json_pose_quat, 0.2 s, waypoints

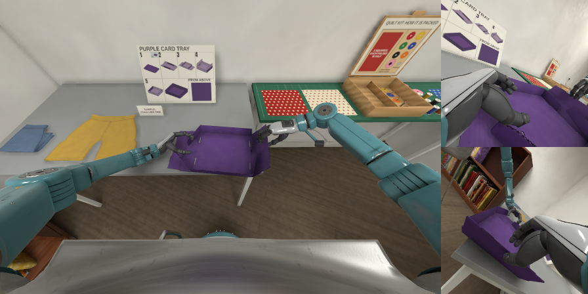R 494 -189 104, 3 34 -94, 7 94 34, 26, tips 15 26 124, 21 67 125, 4 67 125. L 519 142 55, -8 -96 -28, -98 12 -13, 61, tips 16 -9 124, 21 -85 126, 5 -85 125. Base. Head 0 55. Camera 124 0 600, 57 0 -82, 0 -100 0
{"right": {"position": [0.494, -0.189, 0.104], "rotation": [0.006, 0.038, 0.984, 0.174], "gripper": 0.026, "thumb": [0.015, 0.026, 0.124], "index": [0.021, 0.067, 0.125], "middle": [0.004, 0.067, 0.125]}, "left": {"position": [0.519, 0.142, 0.055], "rotation": [0.415, 0.501, -0.623, 0.434], "gripper": 0.061, "thumb": [0.016, -0.009, 0.124], "index": [0.021, -0.085, 0.126], "middle": [0.005, -0.085, 0.125]}, "base": [0.000, 0.000, 0.000], "head": [0.000, 0.961]}

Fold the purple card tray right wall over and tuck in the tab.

{"right": {"thumb": [0.014, 0.027, 0.124], "middle": [0.004, 0.068, 0.125]}, "left": {"position": [0.518, 0.137, 0.055], "rotation": [0.416, 0.501, -0.623, 0.434], "gripper": 0.062, "thumb": [0.015, -0.010, 0.125], "middle": [0.004, -0.086, 0.125]}}
